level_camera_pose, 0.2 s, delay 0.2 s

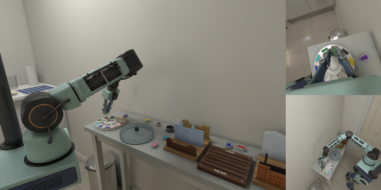R -271 425 1114, -34 90 27, 62 0 79, 21. Base. Camera 504, -1 28 96, 100 4 0
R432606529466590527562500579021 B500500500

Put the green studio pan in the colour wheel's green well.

R429608523461590519543500590015
